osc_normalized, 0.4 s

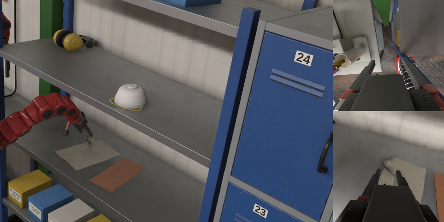R 748 -111 72, 60 13 -79, 21 -98 0, 44. L 622 356 236, 0 0 -100, 0 -100 0, 80. Camera -446 -1409 1057, 73 53 -43, 63 -76 13

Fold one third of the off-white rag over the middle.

[0.014, 0.022, -0.029, -0.127, -0.159, 0.213, -0.11, 0.000, 0.000, 0.000, 0.000, 0.000, 0.000, -1.00]
